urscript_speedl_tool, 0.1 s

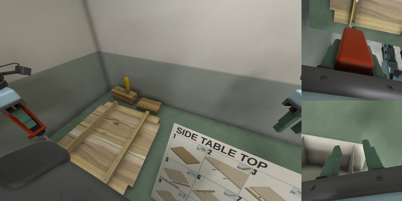R 409 272 197, 0 100 1, 100 0 -9, 40. L -395 273 224, 0 100 -1, 91 0 -42, 42. Base. Head 25 40. Camera 537, 0 64 77, 100 0 0

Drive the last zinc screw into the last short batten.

speedl(in_tool([0.000, 0.000, 0.000, 0.00, 0.00, 0.00]), a=5) # right
rq_move(162) # right
speedl(in_tool([-0.005, 0.005, 0.031, 0.00, 0.00, 0.00]), a=5) # left
rq_move(181) # left
set_base([0.000, 0.000, 0.00])
set_head([0.00, 0.00])
